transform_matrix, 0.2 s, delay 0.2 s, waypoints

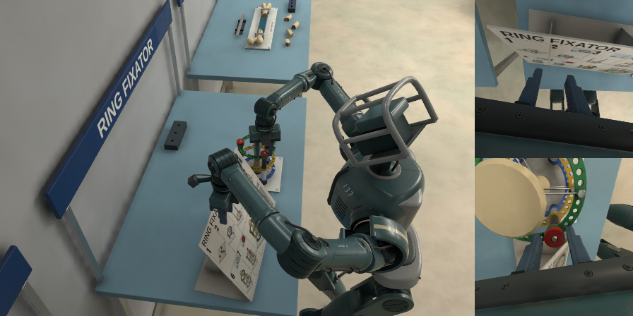R 404 -221 172, 0 0 -100, -97 -25 0, 37. L 462 185 299, 0 0 -100, -16 -99 -1, 36. Base. Camera 270 914 1245, 15 -71 -69, -98 -18 -3
right matrix: 0.252 -0.968 0.003 0.404 -0.968 -0.252 0.001 -0.221 0.000 -0.003 -1.000 0.172; gripper: 0.037
left matrix: 0.987 -0.159 0.004 0.462 -0.159 -0.987 0.005 0.185 0.003 -0.005 -1.000 0.299; gripper: 0.036
base: 0.000 0.000 0.000

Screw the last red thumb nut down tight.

right matrix: 0.882 -0.470 0.001 0.404 -0.470 -0.882 0.002 -0.221 0.000 -0.002 -1.000 0.172
left matrix: 0.987 -0.159 0.004 0.462 -0.159 -0.987 0.005 0.184 0.004 -0.005 -1.000 0.299
